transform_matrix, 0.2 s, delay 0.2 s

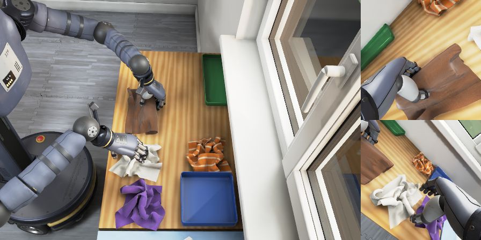R 551 -157 874, 0 0 -100, 95 32 0, 70, tips 15 4 125, 21 89 126, 4 89 125, -12 90 121, -27 91 108. L 568 126 791, -32 -5 -94, -93 -14 33, 39, tips 16 -16 125, 21 -71 126, 4 -70 125, -13 -67 122, -28 -66 109. Base. Camera 755 -698 1846, -4 59 -80, 99 14 5
right matrix: -0.322 0.947 0.003 0.551 0.947 0.322 -0.003 -0.157 -0.004 0.002 -1.000 0.874; gripper: 0.070; thumb: 0.015 0.004 0.125; index: 0.021 0.089 0.126; middle: 0.004 0.089 0.125; ring: -0.012 0.090 0.121; little: -0.027 0.091 0.108
left matrix: 0.149 -0.934 -0.325 0.568 -0.989 -0.141 -0.050 0.126 0.001 0.329 -0.944 0.791; gripper: 0.039; thumb: 0.016 -0.016 0.125; index: 0.021 -0.071 0.126; middle: 0.004 -0.070 0.125; ring: -0.013 -0.067 0.122; little: -0.028 -0.066 0.109
base: 0.000 0.000 0.000

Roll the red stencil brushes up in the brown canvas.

right matrix: -0.322 0.947 0.002 0.551 0.947 0.322 -0.003 -0.157 -0.003 0.001 -1.000 0.873; index: 0.021 0.090 0.125; middle: 0.004 0.090 0.125; ring: -0.012 0.089 0.121; little: -0.027 0.091 0.109
left matrix: 0.150 -0.857 -0.494 0.570 -0.989 -0.128 -0.079 0.127 0.004 0.500 -0.866 0.798; gripper: 0.024; thumb: 0.015 -0.025 0.124; index: 0.021 -0.066 0.125; middle: 0.004 -0.067 0.125; ring: -0.012 -0.063 0.121
